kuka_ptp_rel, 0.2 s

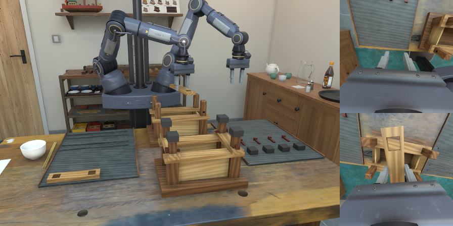R joints -34 59 35 77 -42 76 63, 361 186 273, 0 -2 -100, 27 -96 2, 43. L joints 34 5 -12 102 -15 58 -39, 296 504 282, 0 0 -100, 0 -100 0, 40. Torso joints 567. Base. Camera 1521 -78 562, -93 16 -34, 17 98 0

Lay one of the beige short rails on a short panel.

R: PTP_REL {A1 -6.01, A2 6.04, A3 -0.71, A4 -9.64, A5 0.39, A6 2.23, A7 8.12}
R: GRIP(33.2)
L: PTP_REL {A1 -0.06, A2 -0.06, A3 0.03, A4 0.03, A5 -0.06, A6 0.04, A7 0.10}
